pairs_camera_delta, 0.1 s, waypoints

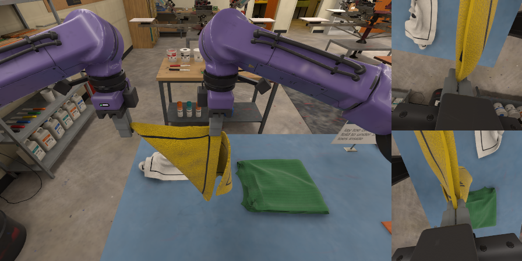R 49 -2 440, -1 75 66, -1 -66 75, 6. L -177 0 438, 0 75 66, 1 66 -75, 7. Base. Head 0 41. Camera 1564, 0 -75 -66

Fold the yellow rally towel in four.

R: position x=+0 y=+1 z=+0 rotation rx=-0.3 ry=-0.1 rz=-0.3 grip=+1 | L: position x=+0 y=+0 z=+0 rotation rx=-0.2 ry=+0.0 rz=-0.1 grip=-1 | base forward=+0 left=+0 turn_left=-0.1 | head pan=+0.1 tilt=+0.1
